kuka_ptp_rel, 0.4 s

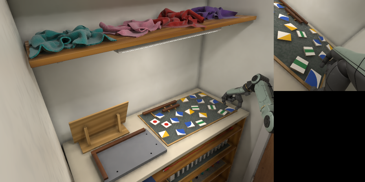R joints 44 2 102 29 -80 -51, 483 -238 47, 0 0 -100, 99 14 0, 43, tips 20 14 144, 20 99 145, 8 52 89, -14 48 80. Torso joints 739. Camera -152 783 769, 79 -38 -48, -46 -89 -6

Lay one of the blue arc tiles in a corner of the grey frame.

PTP_REL {A1 -0.25, A2 -0.33, A3 -1.11, A4 -0.37, A5 1.36, A6 -0.12}
GRIP(43.0)
